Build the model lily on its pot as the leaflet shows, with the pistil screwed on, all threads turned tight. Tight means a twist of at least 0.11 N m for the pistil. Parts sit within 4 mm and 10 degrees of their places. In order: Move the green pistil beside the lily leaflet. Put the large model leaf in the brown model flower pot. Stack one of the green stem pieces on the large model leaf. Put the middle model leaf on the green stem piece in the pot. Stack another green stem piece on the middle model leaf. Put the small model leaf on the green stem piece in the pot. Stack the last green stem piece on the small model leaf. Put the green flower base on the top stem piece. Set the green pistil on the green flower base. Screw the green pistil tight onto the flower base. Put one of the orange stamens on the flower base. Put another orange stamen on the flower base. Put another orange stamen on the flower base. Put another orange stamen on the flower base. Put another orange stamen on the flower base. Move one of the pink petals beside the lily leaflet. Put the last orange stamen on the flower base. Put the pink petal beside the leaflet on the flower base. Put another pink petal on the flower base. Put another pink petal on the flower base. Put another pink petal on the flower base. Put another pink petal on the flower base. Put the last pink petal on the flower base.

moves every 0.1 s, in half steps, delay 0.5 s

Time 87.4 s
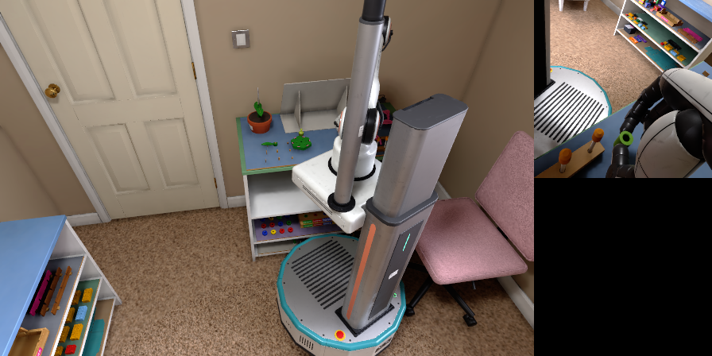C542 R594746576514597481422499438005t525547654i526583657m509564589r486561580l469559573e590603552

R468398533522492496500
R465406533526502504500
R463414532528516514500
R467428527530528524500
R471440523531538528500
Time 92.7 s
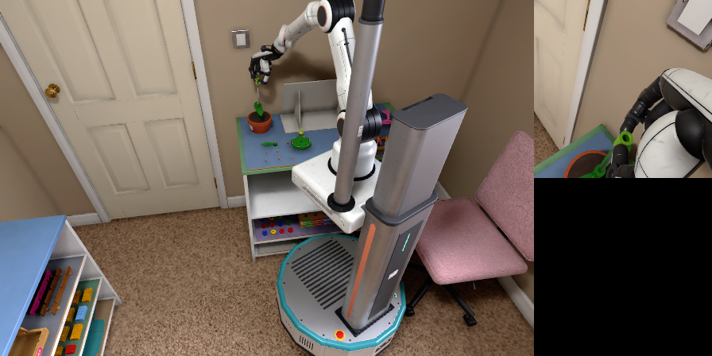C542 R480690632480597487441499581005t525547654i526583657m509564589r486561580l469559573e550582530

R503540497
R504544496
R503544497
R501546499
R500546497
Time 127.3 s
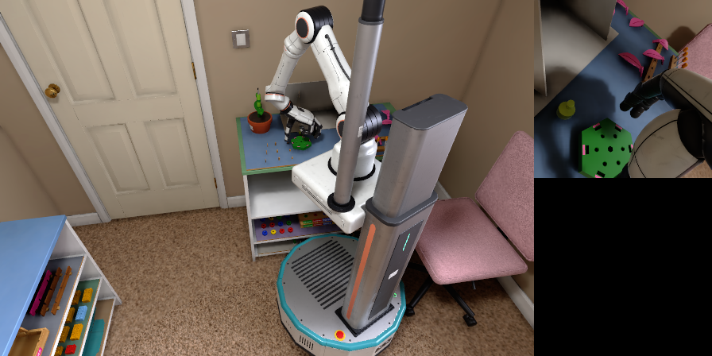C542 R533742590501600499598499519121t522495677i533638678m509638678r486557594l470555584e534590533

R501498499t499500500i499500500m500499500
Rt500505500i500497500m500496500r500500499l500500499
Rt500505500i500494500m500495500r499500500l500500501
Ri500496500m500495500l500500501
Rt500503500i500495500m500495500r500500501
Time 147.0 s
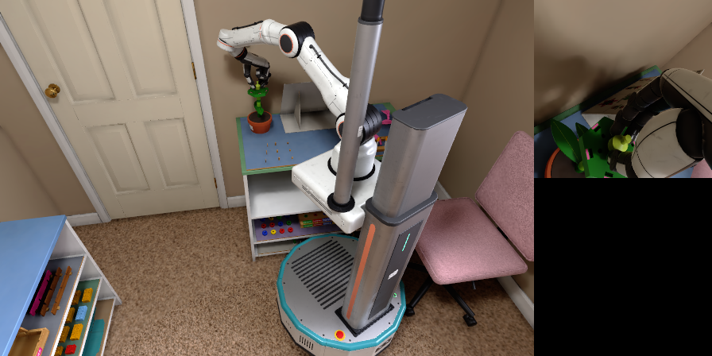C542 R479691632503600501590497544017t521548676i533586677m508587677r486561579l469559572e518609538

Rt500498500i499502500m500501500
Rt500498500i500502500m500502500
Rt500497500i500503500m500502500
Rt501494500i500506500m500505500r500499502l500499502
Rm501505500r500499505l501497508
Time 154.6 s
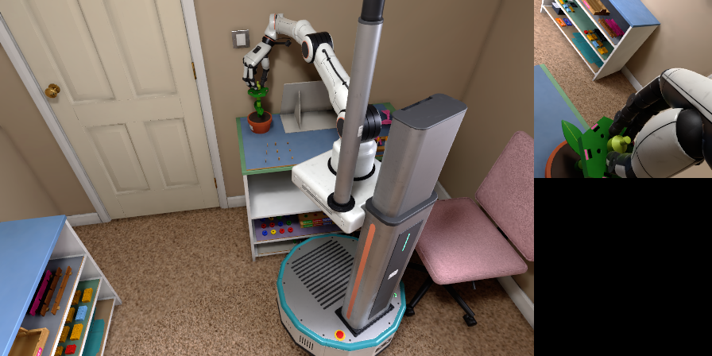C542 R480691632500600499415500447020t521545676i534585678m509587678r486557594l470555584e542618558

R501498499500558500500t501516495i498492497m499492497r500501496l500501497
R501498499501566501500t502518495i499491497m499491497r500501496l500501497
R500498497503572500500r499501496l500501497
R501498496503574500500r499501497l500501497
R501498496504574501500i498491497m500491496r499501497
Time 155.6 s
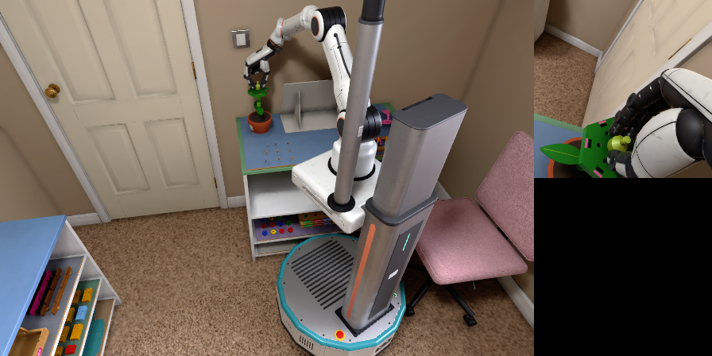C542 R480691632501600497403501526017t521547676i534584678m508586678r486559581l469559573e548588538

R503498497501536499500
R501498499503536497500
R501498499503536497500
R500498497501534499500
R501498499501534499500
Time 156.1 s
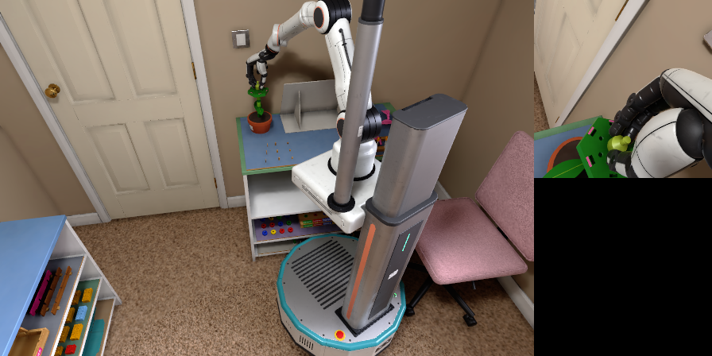C542 R480691632500600498429502571017t522547676i534584678m509586677r486560580l469560572e548581528

R501498499501534499500
R501498499501536499500
R501498499501542499500
R501498499501546499500
R501498499500552497500
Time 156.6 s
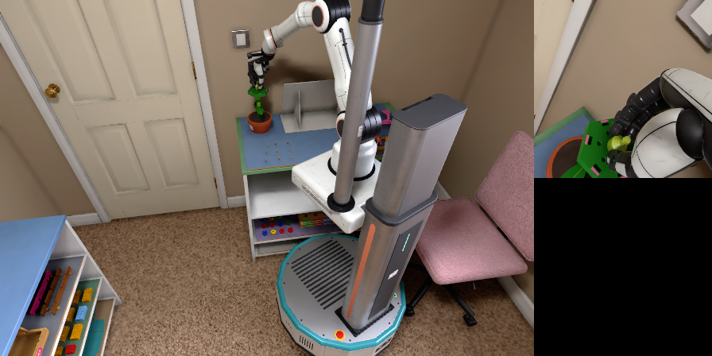C542 R480691632500600498457501590017t522547676i534584678m509586677r486560580l469560572e545579524

R501498499500564497500
R501498499500572497500t500518494r499501499
R503498500500574497500
R503498500500572497500
R501498499499574499500
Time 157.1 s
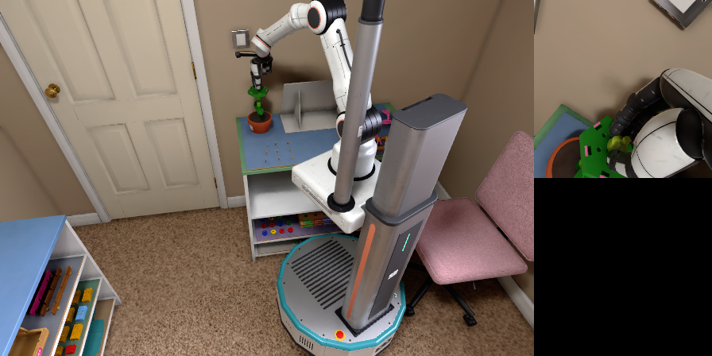C542 R480691632500600499494501600017t522547676i534584678m509586677r486560580l469560572e540581523

R501498499499574499500
R500498500497574497500
R500500497497566497500
R501500499497552500500
R503498497497536500500t501510497i499496499m500495498
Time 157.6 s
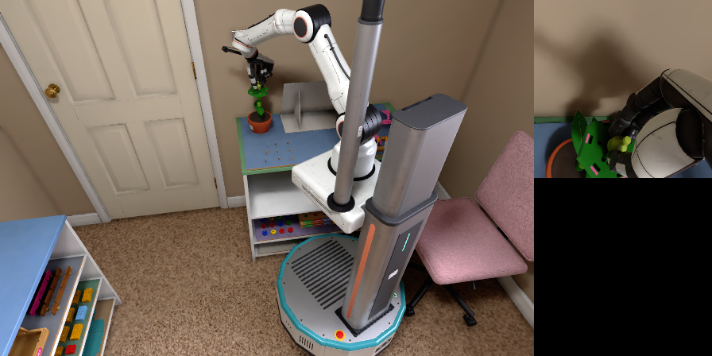C542 R480691632500600500558500582017t521547676i534584678m509586677r485561579l469560572e528591529

R503498497497516500500t500501500i500499500m500499500
Rt500499500i500501500m500501500
Rt500499500i500501500m500502500
Rt500499500i500502500m500502500
Rt500498500i500503500m500503500
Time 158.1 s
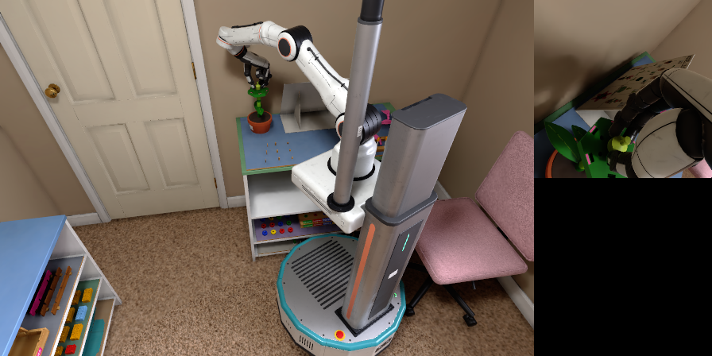C542 R480691633501600500592499538017t521547676i534584678m509586677r485561579l469560572e519608539

Rt500497500i500504500m500503500
Rm500502500
Ri500503500r501499502l499499502
Rr501497509l500497507
R503498500500490500500r501498506l500498505
R503498500500468500500r500499504l501498507
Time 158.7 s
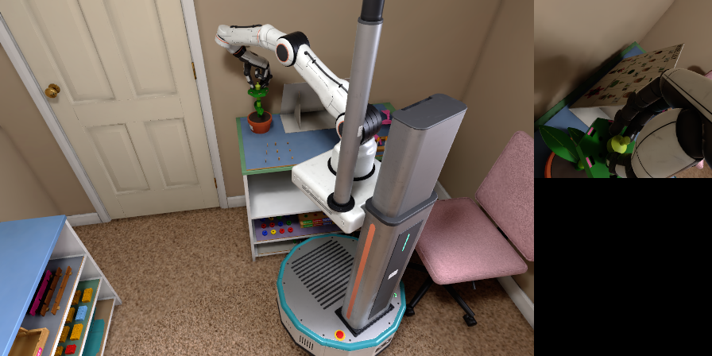C542 R480691632501600499595500532024t521543677i534588678m509590678r485561579l469560572e518612540

R504496498500446500500m500501500r500497505l501501504
R503496497501432501500l501500502
R501496496501428501500r500499504l501500502
R503496497501424501500r500501502
R503496497500418503500t501500500r500501502l500500502
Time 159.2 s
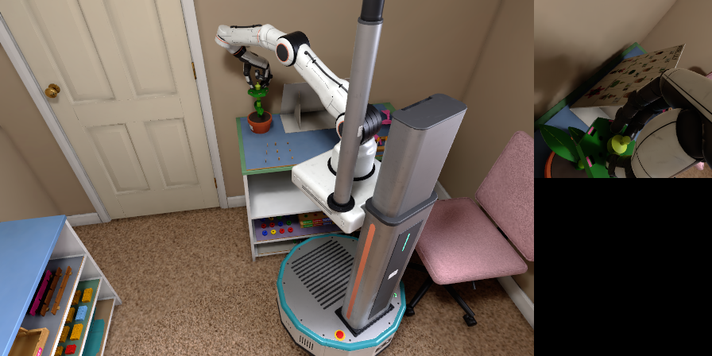C542 R480691632501600499594500534028t521542676i534591678m509591678r486558586l468557577e518611540

R504496496502416504500r499501502l500499502
R504496498502428504500
R504496498502436504500l501499501
R503496497500442503500
R503496497500444503500
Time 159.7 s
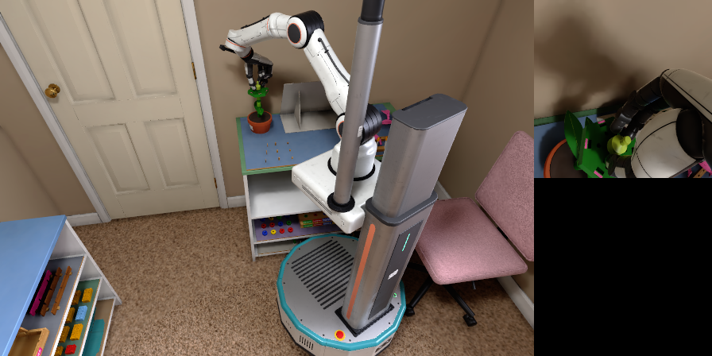C542 R480692632502600498549501587029t521542676i534592678m509592678r486556592l469557582e532587527

R503496500502454504500
R504496501502462504500
R506498500500466503500
R503498500499466501500
R503496500500466503500
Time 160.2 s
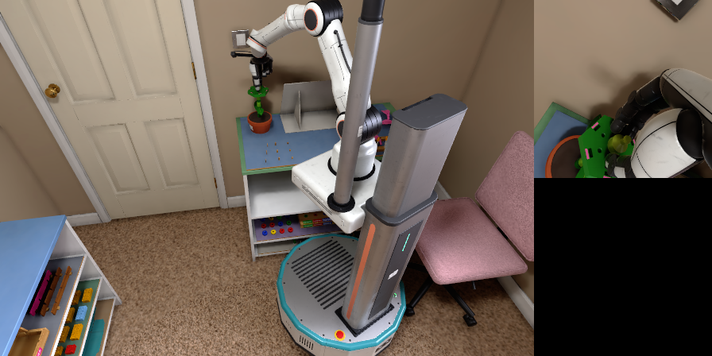C542 R480691631502600498487502599029t521541677i534592678m509592678r486557594l470556584e542580523

R503496500500464503500
R504498501500464503500
R501498501497462503500
R503498500497462503500
R501498499500462503500
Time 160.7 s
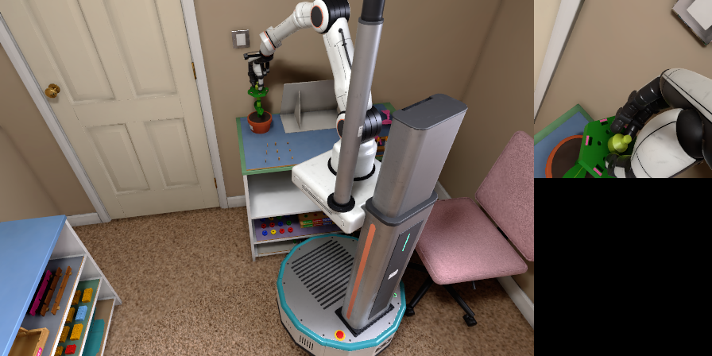C542 R480691632502600499453502588029t521541677i534592678m509592678r486557594l470556584e546580525

R501498499500462503500
R501498499497460503500
R501498501497448503500
R501498501499434501500
R501498501499428501500
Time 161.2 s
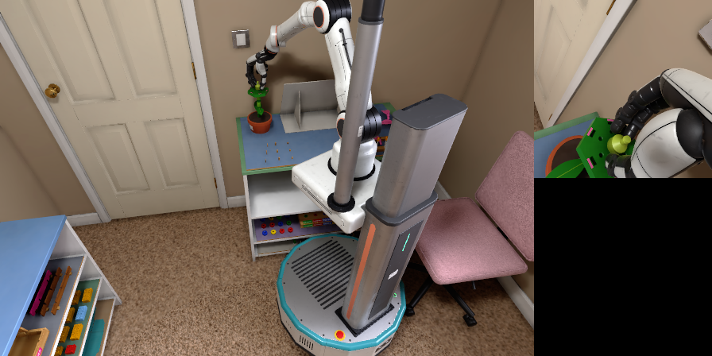C542 R480691632502600499425502566029t521541677i534592678m509592678r486557594l470556584e548582529

R503498500497426503500
R503500500497426503500
R503500500497428500500
R503500500497434500500
R501500499496444499500
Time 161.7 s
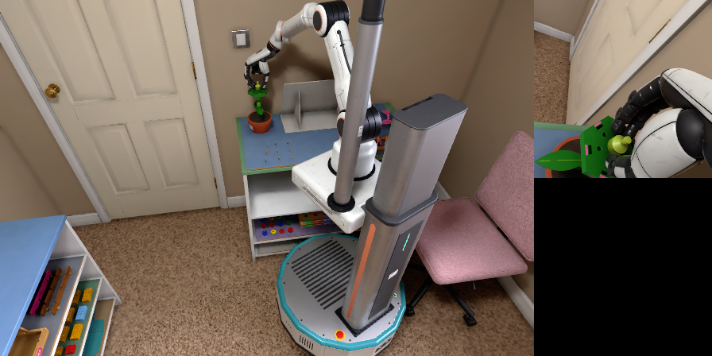C542 R480691632502600500402501522029t521541677i534592678m509592678r486557594l470556584e548591541

R501500496496468499500
hold
hold
R501498499
hold
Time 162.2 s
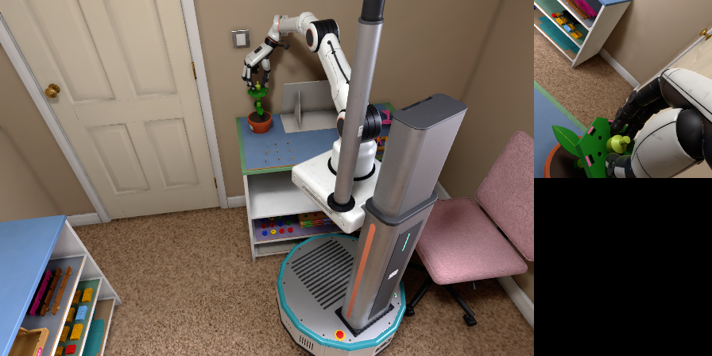C542 R480691633500600501410500457029t521541677i534592678m509592678r486557594l470556584e543613556

hold
Rt500502500i499497500m500498500
Rt500505500i499494500m500495500
hold
Rt500504500i500494500m500495500
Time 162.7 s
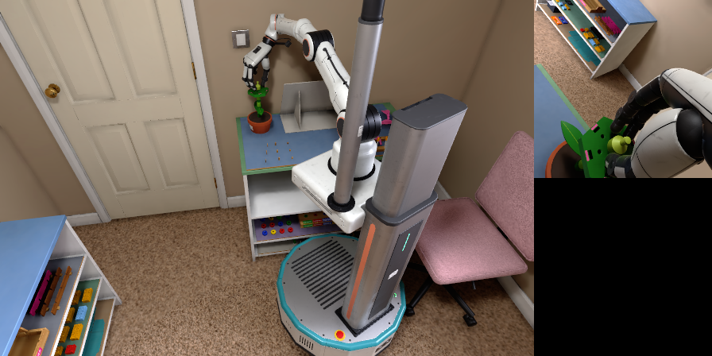C542 R480691632500600499414500449029t521541677i534592678m509592678r486557594l470556584e542616557

Rt500501500i500499500m500499500
Rt500508498i500496499m500497499r500500498l500500499
Rt501515495i499493497m500494497r500500496l501500496
Rt502520493i498490496m500491496r500500496
R501498499500502500500r500500496l501501496
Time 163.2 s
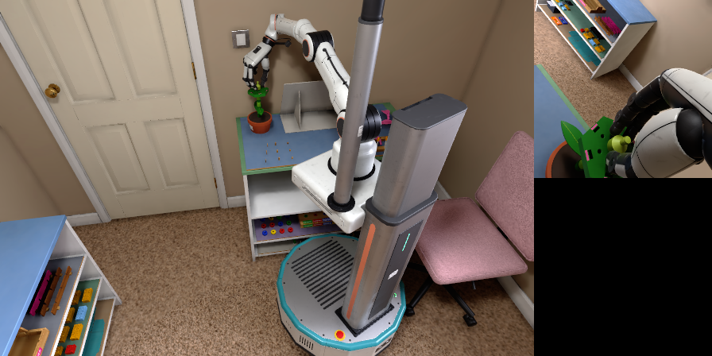C542 R480691632500600499414500449021t522545677i534586679m509587678r486557594l470556584e542616557

R501498499500514500500t502519494i498490497m499491496r500500496l501501496
R501498499500532500500r500501496
R500498497501550501500r500501496l500501497
R500498497501562501500r500501496l500501497
R501496496503568500500
R500496497503572500500r500501497l500501497
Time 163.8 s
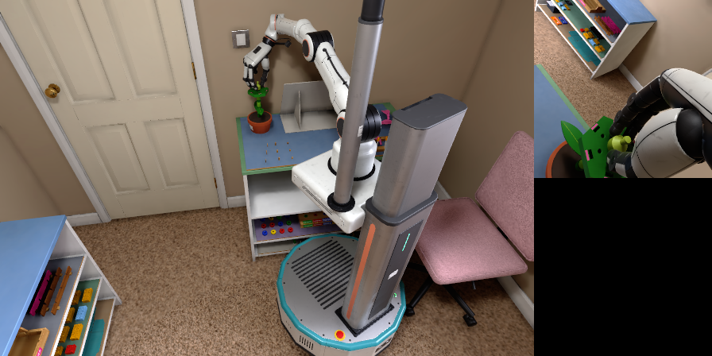C542 R480691632501600499413500450018t522547676i534585678m509587678r486557589l470556580e542616557

R500498497503572500500
R501498499504574501500r500502498l500501498
R501498499504566501500
R501498499504560498500
R501498499503554497500t501519495r499502499
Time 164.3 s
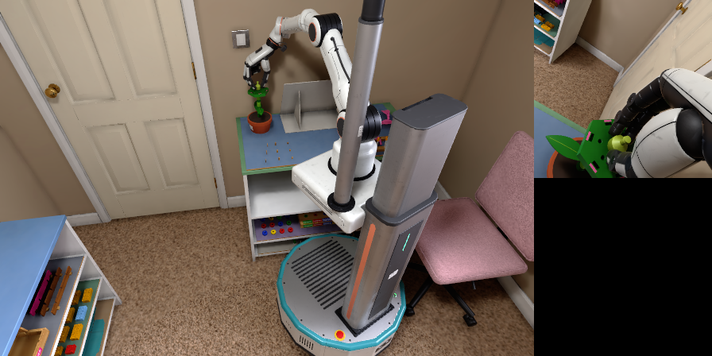C542 R480691632501600498400501502017t522547676i534585678m508586677r486557583l470558575e547594543

R500498497503546497500
R501498499503538500500
R501498499503534500500
R501498499501534499500
R501498499501534499500
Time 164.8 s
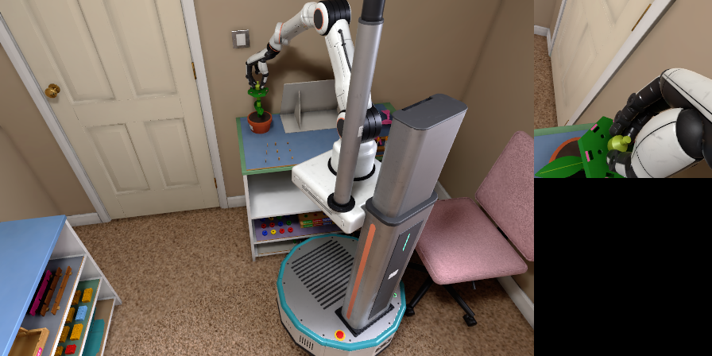C542 R480691632500600498418501557017t522547676i534585678m508586677r486559580l469559572e548584532

R501498499501534499500
R501498499500536497500
R501498499500536497500
R501498499501540499500
R503498500501546499500
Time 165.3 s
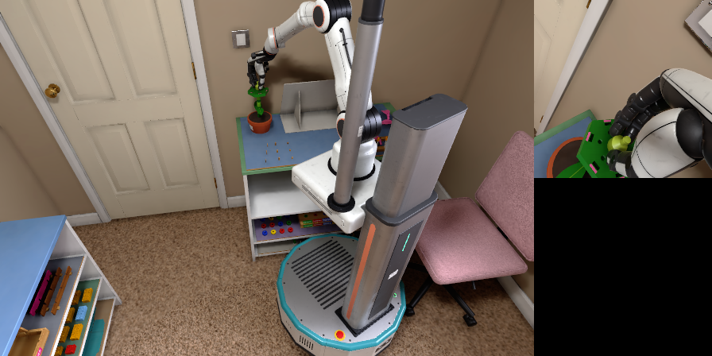C542 R480691632500600498448501585017t521547676i534585678m508586677r486561580l469559572e546580525

R503498500500550497500
R503498500501558496500
R500498500501566496500
R500498500500570497500
R503498500500574497500
